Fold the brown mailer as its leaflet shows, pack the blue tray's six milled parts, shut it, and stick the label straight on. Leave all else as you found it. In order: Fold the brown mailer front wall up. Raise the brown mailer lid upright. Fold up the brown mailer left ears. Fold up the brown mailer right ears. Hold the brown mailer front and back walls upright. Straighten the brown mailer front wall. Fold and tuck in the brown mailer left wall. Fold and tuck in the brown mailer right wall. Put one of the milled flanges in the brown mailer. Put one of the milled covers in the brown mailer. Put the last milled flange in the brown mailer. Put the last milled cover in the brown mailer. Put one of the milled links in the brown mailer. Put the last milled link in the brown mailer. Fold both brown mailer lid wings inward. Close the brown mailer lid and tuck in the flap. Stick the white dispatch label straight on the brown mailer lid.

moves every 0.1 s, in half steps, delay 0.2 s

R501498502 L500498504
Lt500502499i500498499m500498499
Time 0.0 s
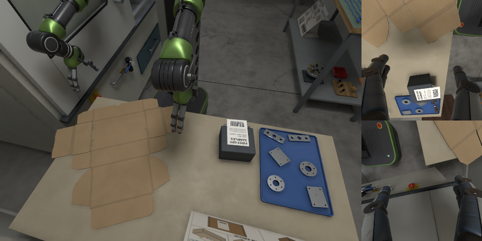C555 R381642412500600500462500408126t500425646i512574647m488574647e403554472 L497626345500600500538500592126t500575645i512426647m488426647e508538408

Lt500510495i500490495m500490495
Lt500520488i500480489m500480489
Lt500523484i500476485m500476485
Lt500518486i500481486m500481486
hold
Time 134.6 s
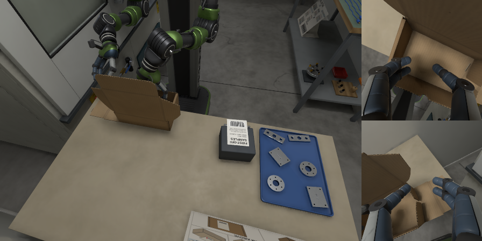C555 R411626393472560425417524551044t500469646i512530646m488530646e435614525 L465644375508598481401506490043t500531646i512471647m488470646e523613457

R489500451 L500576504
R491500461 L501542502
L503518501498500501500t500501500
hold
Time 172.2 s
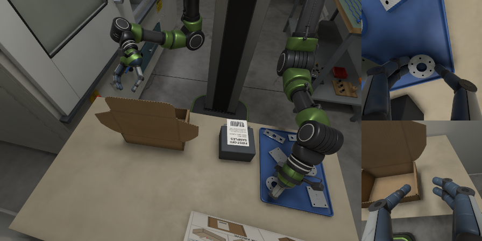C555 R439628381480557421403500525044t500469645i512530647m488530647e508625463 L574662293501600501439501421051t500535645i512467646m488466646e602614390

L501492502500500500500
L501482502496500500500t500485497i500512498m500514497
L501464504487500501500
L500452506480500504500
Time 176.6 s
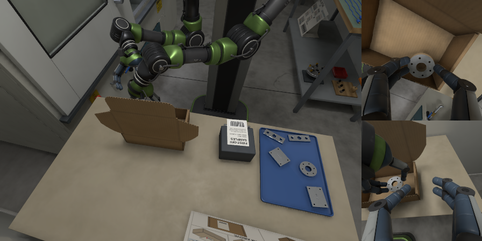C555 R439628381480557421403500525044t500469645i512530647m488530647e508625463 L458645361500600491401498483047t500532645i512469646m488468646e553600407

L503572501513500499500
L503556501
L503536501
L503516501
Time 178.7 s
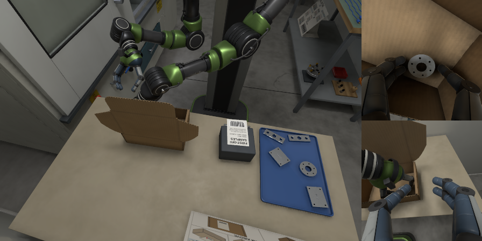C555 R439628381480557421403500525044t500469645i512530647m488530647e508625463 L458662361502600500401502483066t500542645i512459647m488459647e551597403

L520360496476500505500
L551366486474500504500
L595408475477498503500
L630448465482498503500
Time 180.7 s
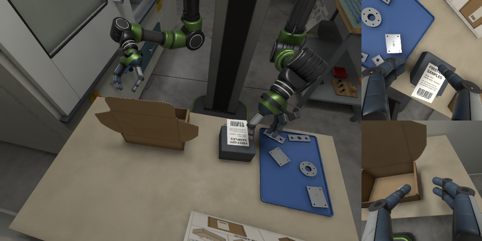C555 R439628381480557421403500525044t500469645i512530647m488530647e507625463 L569634323494593463407481468067t500543645i512459647m488458647e608624424

L583552482504488500500
L540534493504494499500
hold
hold
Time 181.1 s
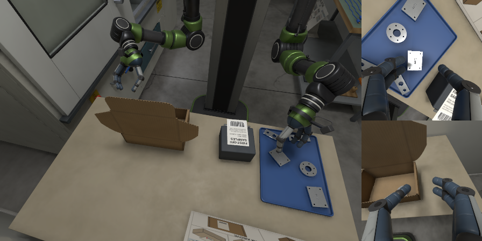C555 R439628381480557421403500525044t500469645i512530647m488530647e507625463 L586643319495593465410480461067t500543645i512459647m488458647e610624426

hold
hold
L500522500512500497500t500497500i500502500m500502500
L499546498525500497500t500487499i500510499m500510499
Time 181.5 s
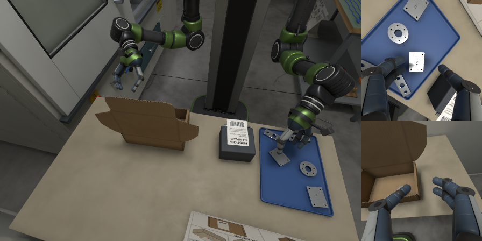C555 R439628381480557421403500525044t500469645i512530647m488530647e507625463 L586644319495594465410481460067t500543645i512459647m488458647e610624426

L501560497533500496500t500496500i500503500m500503500
L501560497535500495500t500486498i500512499m500512499
L501556497536500494500t500504500i500498500m500498500
L499550498535500495500t500505501
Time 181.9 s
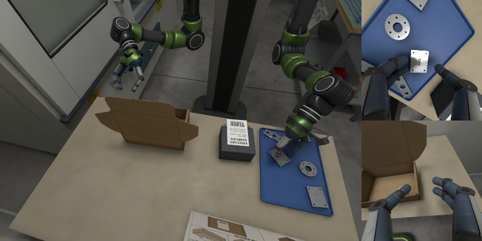C555 R439628381480557421403500525044t500469645i512530647m488530647e507625463 L586653318498598481410490458051t500534645i512465646m488465646e610624419

L499540498526500496500
L500528500517500495500
L501516502t500501500
hold
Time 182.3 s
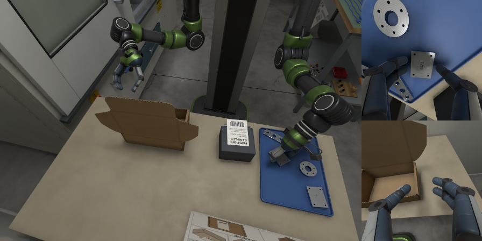C555 R439628381480557421403500525044t500469645i512530647m488530647e508625463 L586661318501600498410500457058t500538646i512463646m488463646e609622412

hold
hold
hold
Lt500492500i500508500m500508500
Lt500488500i500512500m500512500
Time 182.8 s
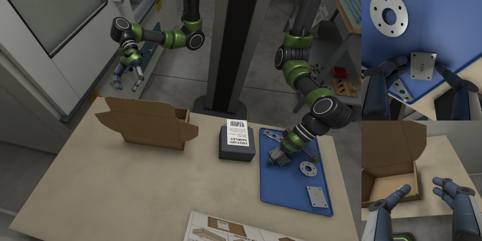C555 R439628381480557421403500525044t500469645i512530647m488530647e508625463 L586662318502600500410502457059t500538646i512463646m488462646e609622410

Lt500488500i500512500m500512500
Lt500498500i500501500m500501500
Lt500493498i500504499m500504499
Lt500487496i500509498m500508498
Lt500485495i500511497m500511497
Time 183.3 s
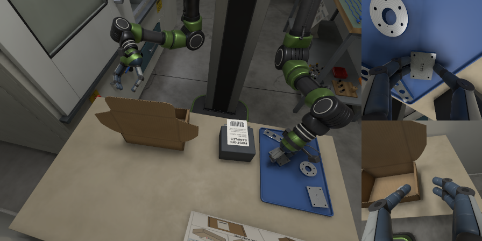C555 R439628381480557421403500525044t500469645i512530647m488530647e508625463 L586662318502600500410502457044t500531645i512470647m488470647e609622410

Lt500484496i500513497m500513497
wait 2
L501496502
L501488502498500501500
L501474502491500504500
L501456504480500504500
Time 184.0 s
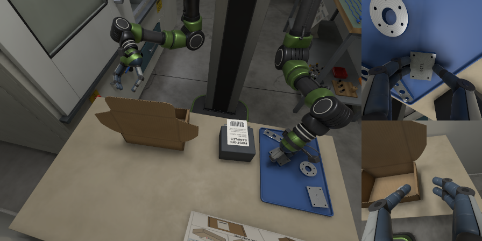C555 R439628381480557421403500525044t500469645i512530647m488530647e508625463 L586662318502600500410502457043t500530645i512470646m488470646e609622410

L502428506464500506500
L503392507447500508500
L486376512445502509500
L454382519457506506500
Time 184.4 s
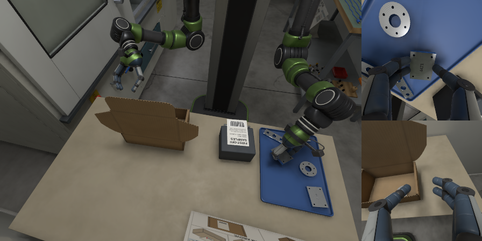C555 R439628381480557421403500525044t500469645i512530647m488530647e508625463 L586653318499599485410493458043t500530645i512470646m488470646e610623419

L415412525477512501500
L385444531492516497500
L368470542502516495500
L363482551507516495500
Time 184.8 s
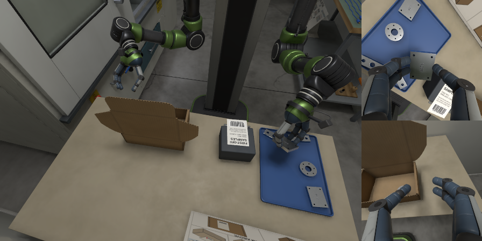C555 R439628381480557421403500525044t500469645i512530647m488530647e507625463 L576633321495593463408481465043t500530645i512470646m488470646e609624424

L362486559507516495500
L364490565507516495500
L366492569507514495500
L368494568507512495500
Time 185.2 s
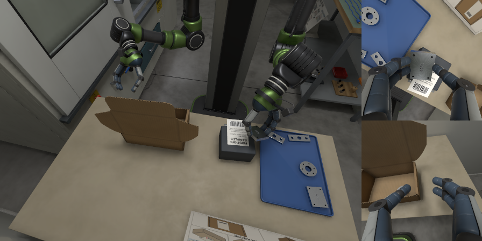C555 R439628381480557421403500525044t500469645i512530647m488530647e508625463 L551630331495594466405486474043t500530645i512470646m488470646e604623421

L367496566507512495500
L364496565507510497500
L361498558506508498500
L360502548506506500500
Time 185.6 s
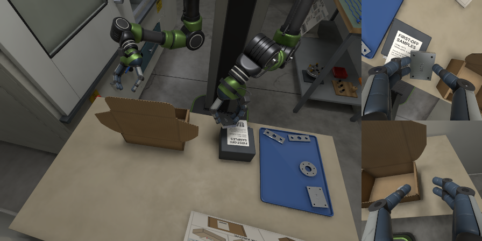C555 R439628381480557421403500525044t500469645i512530647m488530647e508625463 L527630343497595470402491481043t500530645i512470646m488470646e595622417

L357506536508504499500
L356510523510502498500
L360522515514502499500
L371544513521502498500
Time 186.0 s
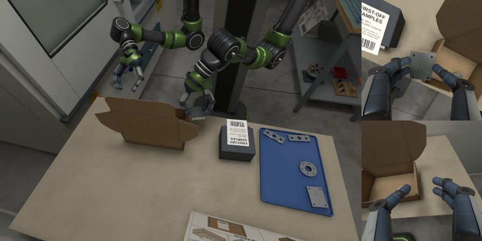C555 R439628381480557421403500525044t500469645i512530647m488530647e508625463 L501631351498597475402493483043t500530645i512470646m488470646e580617412

L403548511519500499500
L449532507
L484510504505500502500
L503500501
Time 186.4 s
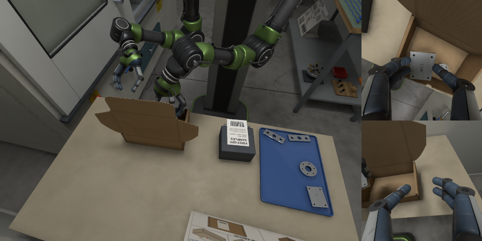C555 R438628381480557421403500525044t500469645i512530647m488530647e508625463 L480638354500599485401498483043t500530645i512470646m488470646e567609408

hold
hold
hold
L502526499504500500500
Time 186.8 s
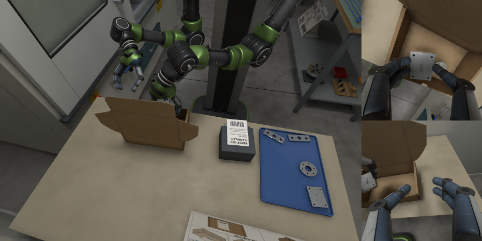C555 R439628381480557421403500525044t500469645i512530647m488530647e508625463 L479639354499599487401497483043t500530645i512470646m488470646e567609407

L502552499510500498500
L502572499514500499500
L502576499514500499500
L502576499514500499500
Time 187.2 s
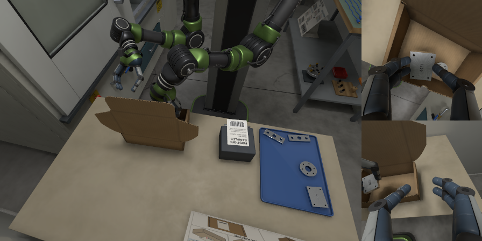C555 R439628381480557421403500525044t500469645i512530647m488530647e508625463 L479645354500600491401499483043t500530645i512470646m488470646e567609407

L502572499513500499500
L502554499508500499500
L503536501
L503516501
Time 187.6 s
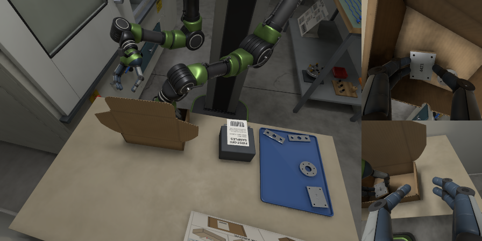C555 R439628381480557421403500525044t500469645i512530647m488530647e508625463 L478659354502600499401502483043t500530645i512470646m488470646e567608405

hold
hold
hold
Lt500493499i500507499m500507499
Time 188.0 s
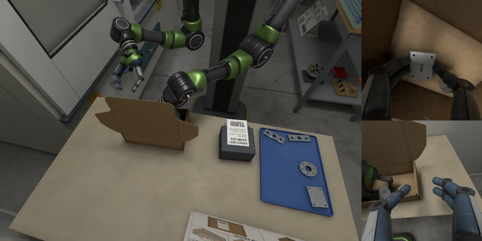C555 R439628381480557421403500525044t500469645i512530647m488530647e508625463 L479662354502600500401502483043t500530645i512470646m488470646e567608405

Lt500501500i500501500m500501500
Lt500501500i500498500m500498500
Lt500502500i500497500m500497500
Lt500503500i500496500m500496500
Lt500506500i500494500m500494500
